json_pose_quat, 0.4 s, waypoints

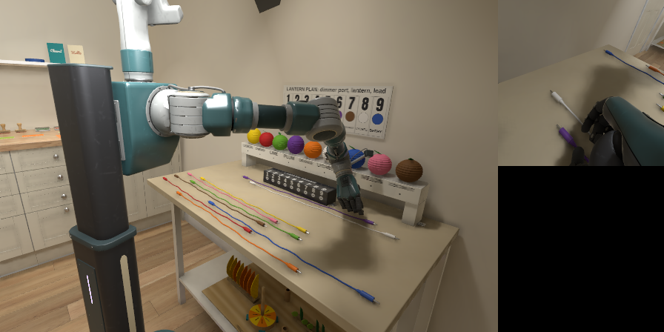R 498 -543 34, 14 -44 -89, -98 -17 -7, 12, tips 17 28 106, 17 66 107, 6 44 74, -10 40 66, -21 39 60. Base. Camera -419 -596 442, 84 47 -29, 49 -87 2
{"arm": {"position": [0.498, -0.543, 0.034], "rotation": [0.124, 0.738, -0.632, 0.201], "gripper": 0.012, "thumb": [0.017, 0.028, 0.106], "index": [0.017, 0.066, 0.107], "middle": [0.006, 0.044, 0.074], "ring": [-0.010, 0.040, 0.066], "little": [-0.021, 0.039, 0.060]}, "base": [0.000, 0.000, 0.000]}

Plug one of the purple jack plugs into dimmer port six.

{"arm": {"position": [0.493, -0.568, -0.001], "rotation": [0.117, 0.704, -0.669, 0.207], "gripper": 0.005, "thumb": [0.018, 0.031, 0.105], "index": [0.018, 0.062, 0.106], "middle": [0.006, 0.044, 0.073], "ring": [-0.010, 0.040, 0.064], "little": [-0.021, 0.039, 0.059]}, "base": [-0.001, 0.000, 0.000]}
